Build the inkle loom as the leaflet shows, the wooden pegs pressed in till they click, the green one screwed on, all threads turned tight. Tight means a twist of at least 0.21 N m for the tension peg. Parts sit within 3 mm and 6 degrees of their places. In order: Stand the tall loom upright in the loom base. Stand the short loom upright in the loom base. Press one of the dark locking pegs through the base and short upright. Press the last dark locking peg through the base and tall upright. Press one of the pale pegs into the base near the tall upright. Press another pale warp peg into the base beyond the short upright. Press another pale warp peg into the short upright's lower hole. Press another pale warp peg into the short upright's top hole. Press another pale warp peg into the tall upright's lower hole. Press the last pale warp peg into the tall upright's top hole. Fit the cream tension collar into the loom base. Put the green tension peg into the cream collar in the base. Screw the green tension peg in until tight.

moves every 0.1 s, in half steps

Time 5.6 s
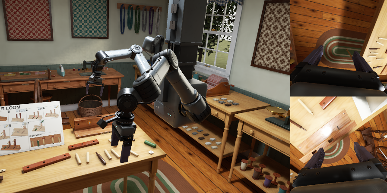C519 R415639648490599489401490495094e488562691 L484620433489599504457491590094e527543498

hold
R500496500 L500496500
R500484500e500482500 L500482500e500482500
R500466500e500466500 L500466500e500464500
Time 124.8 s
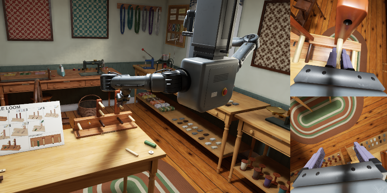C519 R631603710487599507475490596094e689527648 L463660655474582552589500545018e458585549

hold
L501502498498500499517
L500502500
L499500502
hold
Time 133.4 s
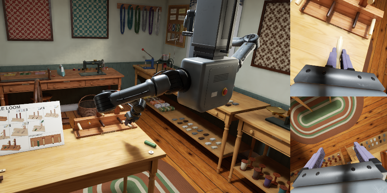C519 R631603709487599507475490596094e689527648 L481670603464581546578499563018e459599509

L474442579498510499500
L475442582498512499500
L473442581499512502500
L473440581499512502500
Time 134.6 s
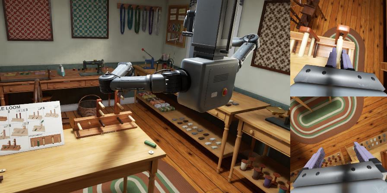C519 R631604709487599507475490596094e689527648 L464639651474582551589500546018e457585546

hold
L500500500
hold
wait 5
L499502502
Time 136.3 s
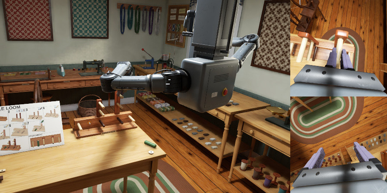C519 R631604709487599507475490596094e689527648 L462639656474582551589500546018e458585550

L488492521506498501500
L490492517
hold
L495496509503500502500
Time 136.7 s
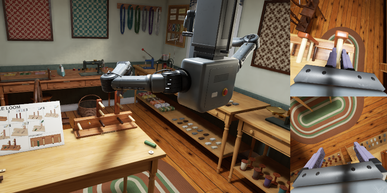C519 R631604709487599507475490596094e689527648 L462639656474582551589500546018e458585551

L498500499502500501500
L504502493
L507504488500498500500
L506502490
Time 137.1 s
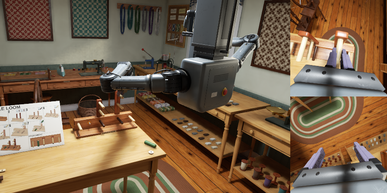C519 R631604709487599507475490596094e689527648 L463639655473582551589500546018e458585550

hold
hold
L497500505
L494498510
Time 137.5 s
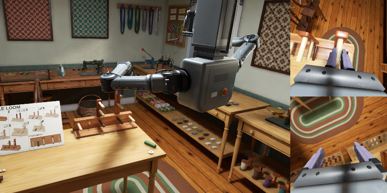C519 R631604709487599507475490596094e689527648 L462639655474582550589500547018e458585550

L497498505500500500500
L502500497500500500517
L501500494
hold
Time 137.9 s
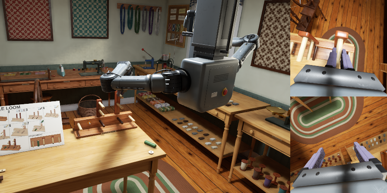C519 R631604709487599507475490596094e689527648 L462639655474582550589500547021e458585550

L501502498
hold
hold
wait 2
L503480495
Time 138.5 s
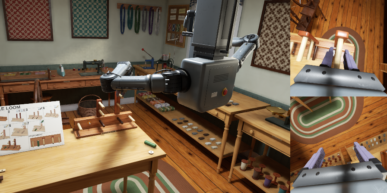C519 R631604709487599507475490596094e689527648 L463639655474582550589500547035e458585550

L509460484
L519444467498500499500e487450481
L531446449495500497514e488424477
Re500500500 L542486434491500495500e491430472
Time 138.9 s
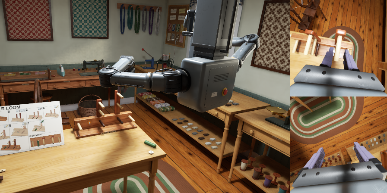C519 R631603709487599507475490596094e689526648 L467628648474583549589500546035e456575547

L554536425488500493500e493450471
L557558422484500491500e497460477
L554560425484500491500e499470486
L554564425484500491500e498492487
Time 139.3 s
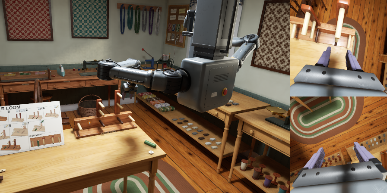C519 R631604709487599507475490596094e689527648 L479638631479589541589500546049e455566542

L554562425486502492500e499496493
L554562425485502494500e499498497
L554562425484500491500e502508505
L555562426484500491500
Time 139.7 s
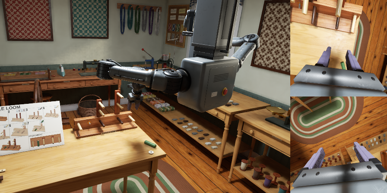C519 R631604709487599507475490596094e689527648 L490652614484594530589500546049e455566541

L554562425484500491500
L555560427486500492500
L555562427486500492500
L555560426486500492500
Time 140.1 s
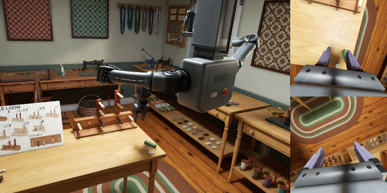C519 R631603709487599507475490596094e689527647 L503666598490597520589500546049e455574542

L554560425485500494500e501536514
L554560425485502494500
L555560427484502491500
L553560426484500491500
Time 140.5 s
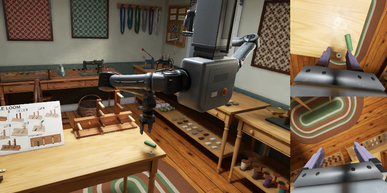C519 R631604709487599507475490596094e689527648 L515680581496600509589500545049e456584544

L549556429486500492500
L540544445490500494500
L527528465493500496500
L513514482
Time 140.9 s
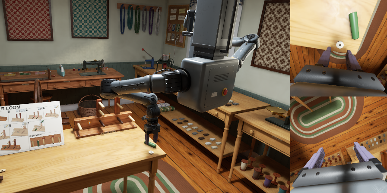C519 R631604709487599507475490596094e689527648 L523689569500600500589500545049e458594545

Le503500504
hold
hold
hold
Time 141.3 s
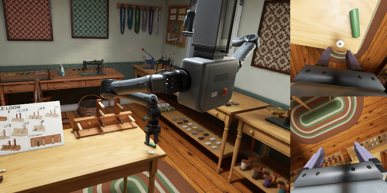C519 R631604709487599507475490596094e689527648 L524690568500600500589500545049e459594546

hold
hold
L501518503
L502538505
L503560506
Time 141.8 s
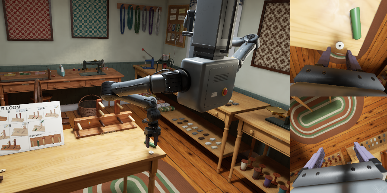C519 R631604709487599507475490596094e689527648 L524696569500600500589500545049e459596545

L502572508
L503560506
L501538503
L500518500
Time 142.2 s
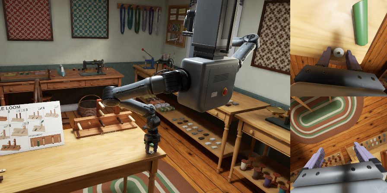C519 R631604709487599507475490596094e689527648 L524707570500600500589500545049e462604545

hold
hold
L500500500500500500460
L500500500500500500460
L500500500500500500460
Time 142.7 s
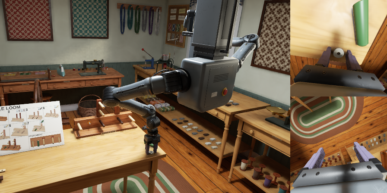C519 R631604709487599507475490596094e689527648 L524707570500600500589500545042e462604544

hold
L500500500500498500466
hold
hold
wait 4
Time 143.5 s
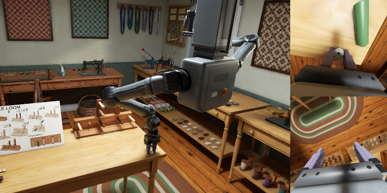C519 R631604709487599507475490596094e689527648 L524707570500600500589500546033e462604544

L496476503502502501500e494482506
L484454507505502503500
L453460522516500509500
L425476536527498513500
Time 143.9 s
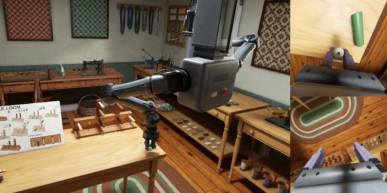C519 R631603710487599507475489596094e689527648 L520701572497600506589500545033e459599541

L412488542532500516500
L408494545534500517500
L410496546534500517500e498488384
L407496544536500518500e509494390
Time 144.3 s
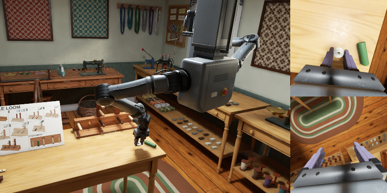C519 R631604709487599507475490596094e689527648 L500699582485594530589499546033e456594519

L406494546536500518500e514500405
L404492545536500518500e515504428
L405492543536500518500e511506460
L405492543535500520500e507510479
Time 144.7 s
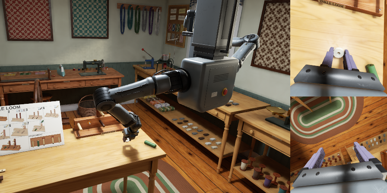C519 R631604709487599507475490596094e689527648 L480697592474581553589499546033e458594504

L407492544535500520500e511522485
L407490544536500518500
L408492542536500518500
L409490543536500518500
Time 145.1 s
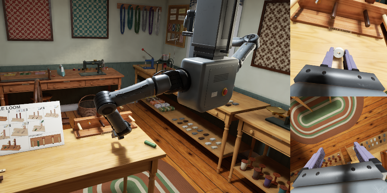C519 R631604709487599507475490596094e689527648 L459695601464561571589499546033e460598503

L410490541535500520500
L410490541535500520500
L413490541536500518500
L411490540534500517500e514552553
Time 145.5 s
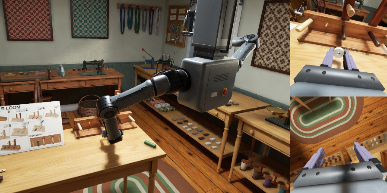C519 R631604709487599507475490596094e689527648 L439693610457535584589500546033e462607510

L411490540534500517500
L413490541534498517500
L426492541529498514500
L437492543523500513500
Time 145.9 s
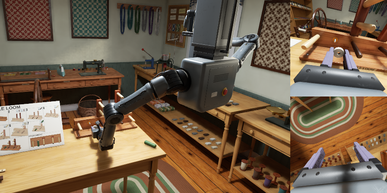C519 R631604709487599507475490596094e689527648 L420691619455508589589499545033e468621524

L449496542516500509500
L464500539
L481502530503498499500
hold
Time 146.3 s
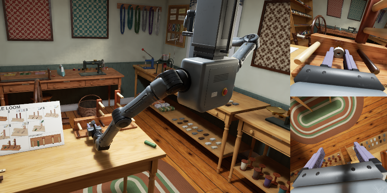C519 R631604709487599507475490596094e689527648 L412690627455499589589499545033e478631536

L499502502
hold
hold
hold
hold
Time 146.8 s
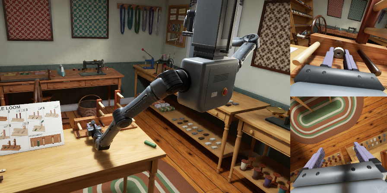C519 R631604709487599507475490596094e689527648 L412690627454500589589499546033e478632537

hold
L500502504498500499500
L497504510
L496502511
L495500513
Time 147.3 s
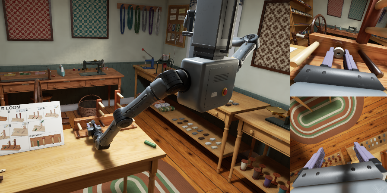C519 R631604709487599507475490596094e689527648 L411690629454500589589499546033e479632538

L491500516
L490500522
L490498522e527514534
L490500517e529514535
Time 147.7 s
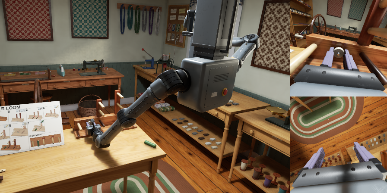C519 R631604709487599507475490596094e689527648 L409690633454500589589499546033e484635545

L493502512e525510530
L496502507e516506520
L498500503e506502510
Le503500504
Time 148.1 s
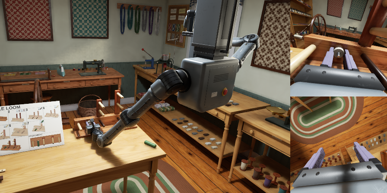C519 R631604709487599507475490596094e689527648 L408690635454500589589499546033e488637549

hold
hold
L499500502500500500515
hold
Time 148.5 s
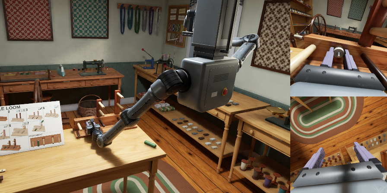C519 R631604709487599507475490596094e689527648 L408690635454500589589499546033e488637549

L500500500e488496489
Le489496487
hold
hold
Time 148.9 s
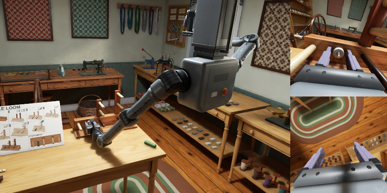C519 R631603709487599507475490596094e689527648 L408690635454500589589499546048e487636548

hold
hold
hold
L509498484
L517498466
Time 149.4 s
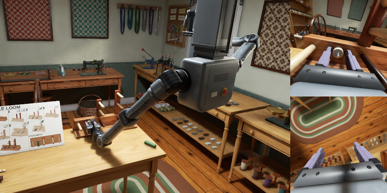C519 R631603710487599508475489596094e689527648 L409690634454500589589499546048e484635544

L522492444
L531478444500502500500
L526476450
L515486474e475472470
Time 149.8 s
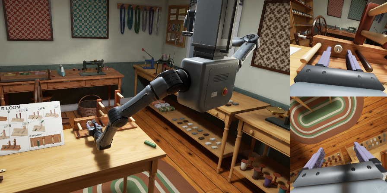C519 R631604709487599507475490596094e689527648 L414687622454501589589499546048e472626526

Le487486507
L499498502500500500500e492490518
Le495490520
Le495490520
